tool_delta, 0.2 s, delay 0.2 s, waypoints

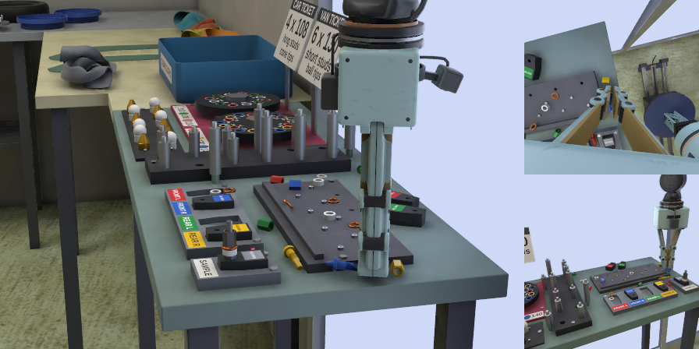R 126 378 920, 1 100 0, -15 0 -99, 5. Camera 1208, 0 29 96, 100 0 0

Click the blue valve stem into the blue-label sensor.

R488488457500500499495
